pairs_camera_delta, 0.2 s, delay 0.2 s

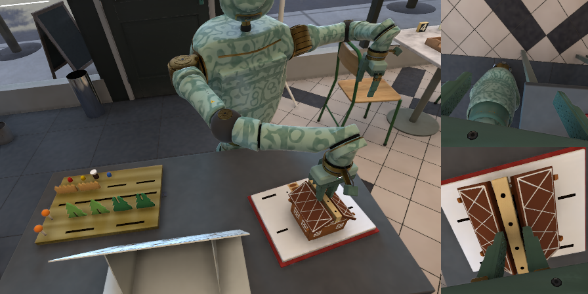R 302 138 730, 6 72 69, -95 25 -17, 24. L 587 -248 1023, 7 72 69, -4 69 -72, 110. Base. Camera 763, -7 -72 -69

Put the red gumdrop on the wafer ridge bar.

R: position x=-32 y=-22 z=-12 | L: position x=+0 y=+0 z=+0 | base forward=+0 left=+0 turn_left=+0.0
